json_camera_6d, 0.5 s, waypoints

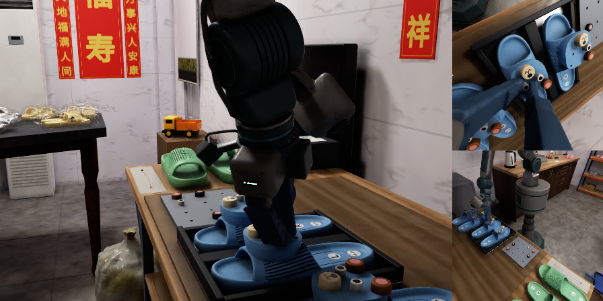R 72 101 581, 18 82 55, 40 -57 72, 10. Camera 322, 0 -98 -22
{"arm": {"position": [0.072, 0.101, 0.581], "rotation": [-0.899, -0.091, 0.428, 0.399, -0.572, 0.717], "gripper": 0.010}}

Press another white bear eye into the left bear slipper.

{"arm": {"position": [0.073, 0.101, 0.582], "rotation": [-0.900, -0.093, 0.426, 0.399, -0.568, 0.720], "gripper": 0.008}}
